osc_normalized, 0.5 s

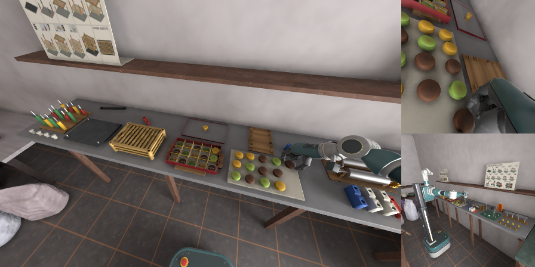R 505 -334 26, -1 0 -100, 69 73 -1, 27, tips 15 18 124, 15 76 125, 6 44 74, -10 40 66, -21 39 59. Base. Head 9 46. Camera 132 7 543, 69 11 -72, 15 -99 0

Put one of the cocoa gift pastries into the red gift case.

[0.000, 0.000, 0.000, 0.000, 0.000, 0.000, 0.64, 0.000, 0.039, 0.000, 0.000, -0.053, -0.002, 0.000, -0.001, -0.007, 0.000, 0.000, 0.000, 0.000, 0.000, 0.000, 0.000, 0.000, 0.000, 0.000, 0.000]
